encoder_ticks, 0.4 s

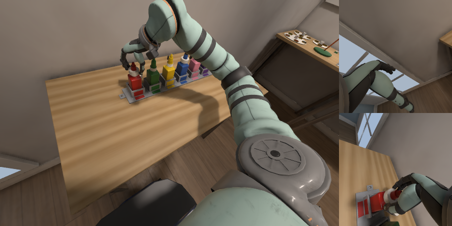R joints 72 63 -28 112 -136 98 171, 563 -173 121, 0 0 -100, 81 59 0, 40, tips 13 13 105, 18 66 105, 3 65 105. L joints 117 115 -61 120 132 -112 87, 441 388 284, 0 0 -100, -95 -30 0, 81, tips 13 10 103, 18 -89 104, 3 -90 105. Torso joints 118. Base. Camera 217 -46 405, 38 -41 -83, -53 -83 17
2867,2767,1730,3324,504,3164,3993,40,13,13,105,18,66,105,3,65,105,3381,3359,1355,3415,3547,773,3043,81,13,10,103,18,-89,104,3,-90,105,118,0,0,2048

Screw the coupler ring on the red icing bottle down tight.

2920,2747,1688,3131,801,3186,3402,47,13,9,105,18,69,106,3,69,105,3381,3359,1354,3415,3546,773,3042,81,13,10,103,18,-89,104,3,-90,105,118,0,0,2048
